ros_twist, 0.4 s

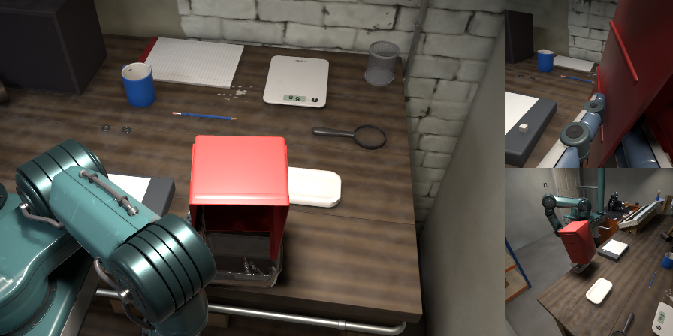R 261 227 197, -13 99 1, 97 13 19, 0, tips 0 9 125, 10 22 133, -10 17 132. Camera 460 -301 897, -11 68 -72, 99 15 -1

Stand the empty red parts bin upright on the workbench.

twist: {linear: {x: -0.007, y: 0.028, z: 0.018}, angular: {x: -0.70, y: -0.10, z: 0.03}}
gripper: {position: 0.000}
thumb: {thumb_x: 0.000, thumb_y: 0.000, thumb_z: 0.000}
index: {index_x: 0.000, index_y: 0.000, index_z: 0.000}
middle: {middle_x: 0.000, middle_y: 0.000, middle_z: 0.000}
